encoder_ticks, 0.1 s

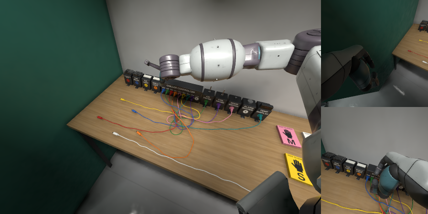R joints 112 62 -104 118 -145 81 -56, 735 -334 202, 33 10 -94, 60 -79 12, 6, tips 24 40 133, 26 78 136, 9 54 93. L joints 113 87 -66 124 88 -87 51, 540 420 439, -14 -17 -98, -97 -20 17, 6, tips 24 -40 133, 26 -77 135, 9 -54 93. Torso joints 490. Base. Head -27 47. Camera 183 -35 654, 61 -31 -73, -45 -89 0
3318,2757,868,3393,397,2968,1410,6,24,40,133,26,78,136,9,54,93,3332,3040,1293,3458,3047,1055,2633,6,24,-40,133,26,-77,135,9,-54,93,490,0,0,2048,1741,2583

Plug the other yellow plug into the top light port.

3318,2762,868,3397,394,2966,1412,6,23,39,133,26,77,136,9,54,93,3334,3040,1295,3462,3047,1051,2636,6,24,-40,133,26,-77,135,9,-54,93,490,20,22,2105,1742,2583
